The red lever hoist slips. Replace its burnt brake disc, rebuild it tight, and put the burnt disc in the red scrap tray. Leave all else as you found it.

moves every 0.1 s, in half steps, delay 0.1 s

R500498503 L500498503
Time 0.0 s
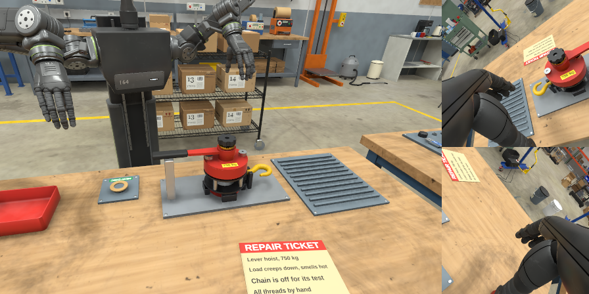C529 R417559387500600500550500413081t513490603i518589604m503590605r489590602l476588586e333520429 L516548460500600500450500587081t513510603i518411604m503410605r489410602l476412586e522494554

R500492503 L499494501
R499480501e501482499 L499480501e500482497
R499466501e501466499 L499466501e500466497
R499458501e501456499 L500458503e500456497
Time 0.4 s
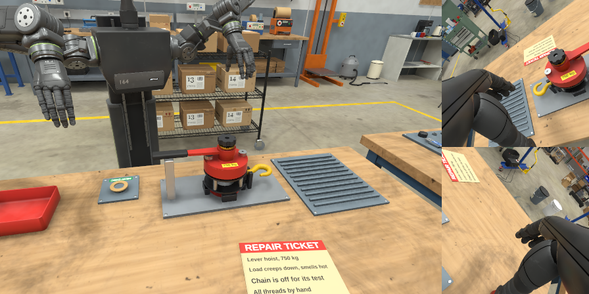C529 R417556387500600500550500413081t513490603i518589604m503590605r489590602l476588586e333518429 L516545460500600500450500587081t513510603i518411604m503410605r489410602l476412586e522492554

R500466503e501464499 L498466504e501462499
R500480503
hold
hold
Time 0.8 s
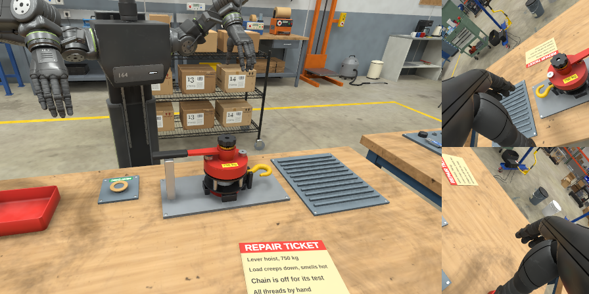C529 R417553387500600500550500413081t513490603i518589604m503590605r489590602l476588586e333514429 L516541460500600500450500587081t513510603i518411604m503410605r489410602l476412586e522487554

hold
hold
hold
L500498503 B502504498
B508512492
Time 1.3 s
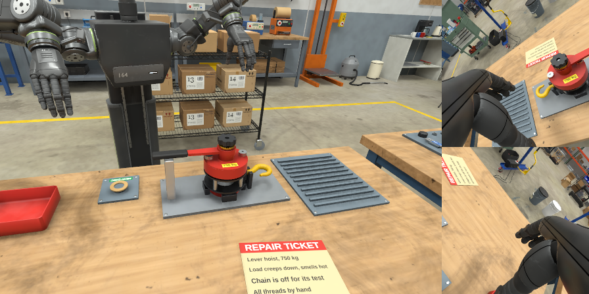C529 R417553387500600500550500413081t513490603i518589604m503590605r489590602l476588586e333514430 L516541460500600500450500587081t513510603i518411604m503410605r489410602l476412586e522487554

B515523485
B521533479
B527542474
B532549469
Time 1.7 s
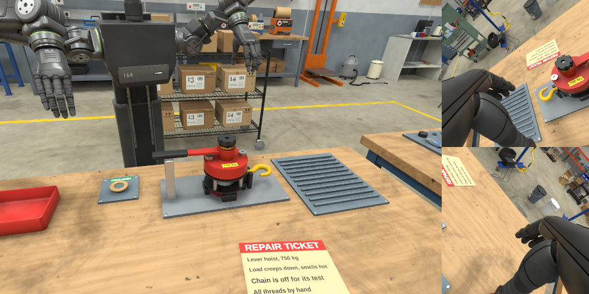C529 R422553386500600500546500411081t513490603i518589604m503590605r489590602l476588586e342514433 L524541454500600500454500589081t513510603i518411604m503410605r489410602l476412586e538487546

B535554466
B537556464
B538557463
B538557464
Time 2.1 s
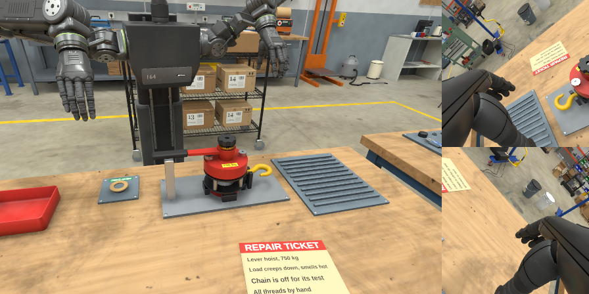C529 R435553384500600500537500407081t513490603i518589604m503590605r489590602l476588586e359514438 L543541441500600500463500593081t513510603i518411604m503410605r489410602l476412586e566487531

B535554466
B531548469
B527541473
B521533479
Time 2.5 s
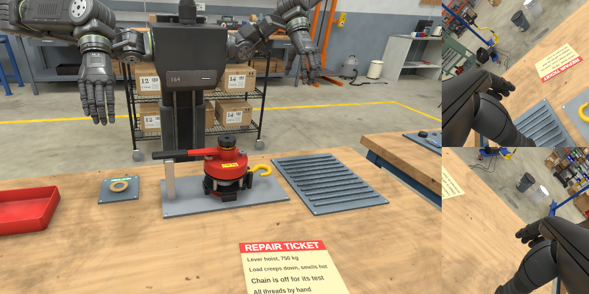C529 R447553380500600500528500404081t513490603i518589604m503590605r489590602l476588586e375514441 L560542427500600500472500596081t513510603i518411604m503410605r489410602l476412586e589487516

B515523486
B507512493
hold
R493498504
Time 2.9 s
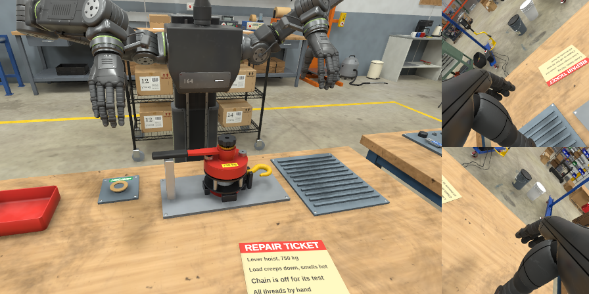C529 R451553378500600500525500403081t513490603i518589604m503590605r489590602l476588586e380514442 L566542421500600500475500597081t513510603i518411604m503410605r489410602l476412586e596487510

hold
hold
hold
hold
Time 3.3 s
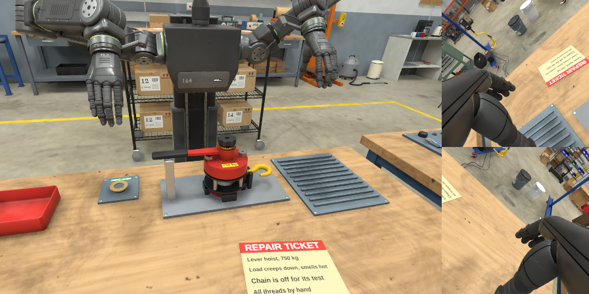C529 R450552379500600500524500403081t513490603i518589604m503590605r489590602l476588586e380514442 L564541422500600500475500597081t513510603i518411604m503410605r489410602l476412586e596487510

hold
hold
hold
Rr500498500
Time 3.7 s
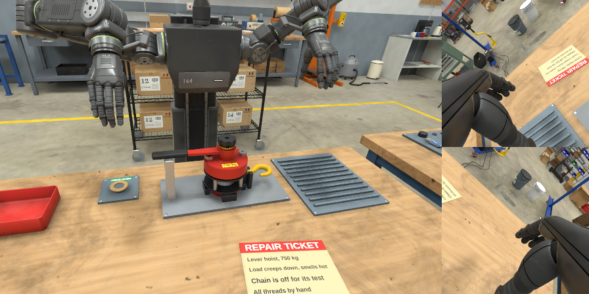C529 R450552379500600500525500403081t513490603i518589604m503590605r489590602l476588586e380514442 L565541422500600500475500597081t513510603i518411604m503410605r489410602l476412586e596487510

Ri501500500m501500500r500479500l501492504
Ri502500500r501454487l503466504
Rm502500500r502450465l506448486
Rr502467454l505456465
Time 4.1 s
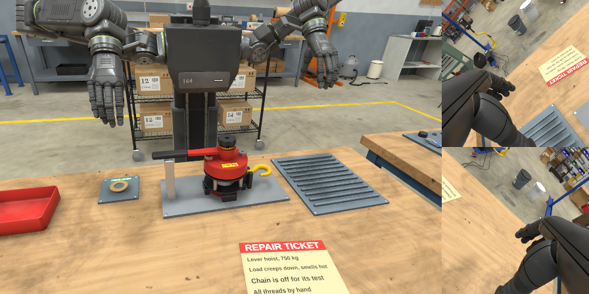C529 R450553379500600500525500403081t513490603i519589604m504590605r490555597l478566592e380514442 L565541422500600500475500597081t513510603i518411604m503410605r489410602l476412586e596487510

Rr501489469l503478463
Rr501499486l500497479
Rr500500496l500500493
Rr500500498
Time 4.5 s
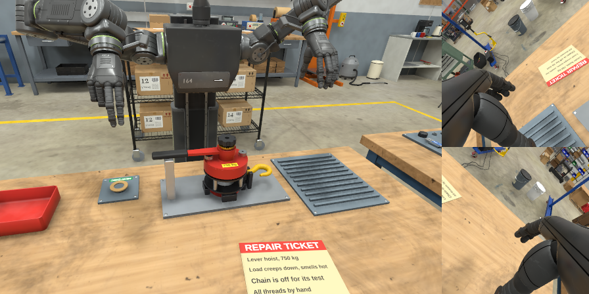C529 R450553379500600500525500403081t513489603i520589604m505590605r492534556l482532553e380514442 L565541422500600500475500597081t513510603i518411604m503410605r489410602l476412586e596487510

Rl501500498 Lr500502500
Li501500500m501500500r500521501l501508504
Li502500500r501546487l503534504
Rl500500499 Lm502500500r502550465l506553486
Rl500500499 Lr502534455l505544465
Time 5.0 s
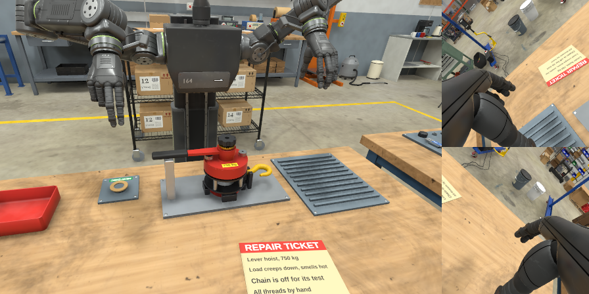C529 R450553379500600500525500403081t513489603i520589604m505590605r492534556l482533552e380514442 L565541422500600500475500597081t513510603i519411604m504410605r490445597l478434592e596487510

Rl500500499 Lr501512467l502522464
Ll500502478
Lr500500496l500499491
hold
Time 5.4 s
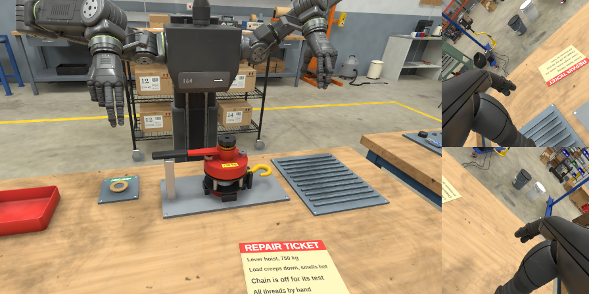C529 R450553379500600500525500403081t513489603i520589604m505590605r492534556l482533551e380514442 L565541422500600500475500597081t513511603i520411604m505410605r491467557l482467553e596487510

L506498503r500500499l501500498
L517496506499496499500
L532492511497492500500e503502521
L549488518496488498500l500500499e504502534
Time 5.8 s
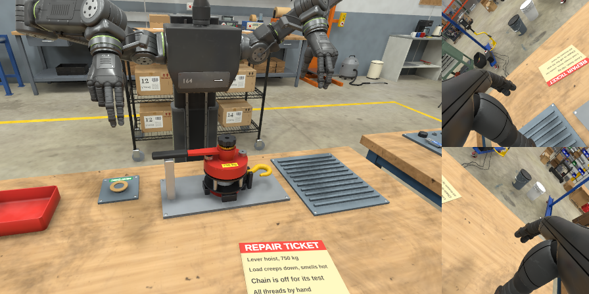C529 R450553379500600500525500403081t513489603i520589604m505590605r492534556l482533551e380514442 L566541422500600500474500597081t513511603i520411604m505410605r491467556l482467551e596487512

L567484526493484498500e506506548
L582482534493480498500e510512559
L593482543492478500500e512520567
L600488550493476501500e514528574
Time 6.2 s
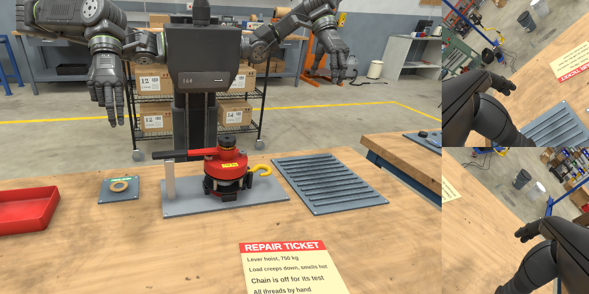C529 R450552379500600500525500403081t513489603i520589604m505590605r492534556l482533551e380514442 L579538426501600496464504593081t513511603i520411604m505410605r491467556l482467550e598490521

L603494557491476502500e515540579
L603504560491474505500e516550580
L598514563492476510500e519562577
L586528562494480514500
